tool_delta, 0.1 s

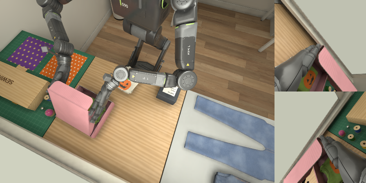R -352 568 224, 56 22 -80, -80 41 -44, 29, tips 56 104 74, 27 143 96, 5 153 102, -18 145 97, -40 123 85. L -257 569 176, -97 22 -5, -14 -41 90, 29, tips 56 -104 74, 27 -143 97, 5 -153 102, -18 -145 98, -40 -123 85. Base. Camera 779, -1 93 37, 100 1 0

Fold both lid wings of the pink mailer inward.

R487493501502499501501t498499503i500500500m500500500r500500501 L485509501498498499501t498501504i500500500m500500500r500500500l500500500 B500500500
